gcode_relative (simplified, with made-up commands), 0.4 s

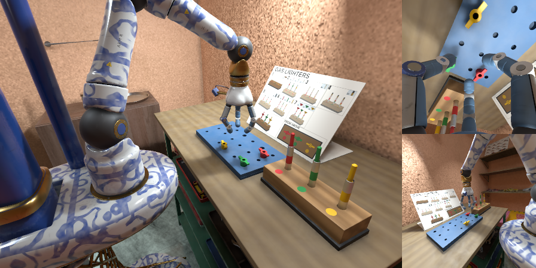R 468 24 135, 0 1 -100, 100 0 0, 46, tips 0 -31 146, 27 16 146, -27 16 146. Base. Camera 102 -544 456, 33 83 -45, 92 -40 -6

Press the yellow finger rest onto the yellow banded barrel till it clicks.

G91 G1 X-13.9 Y43.6 Z-34.1 A-0.3 B0.0 C-9.7 S45.9
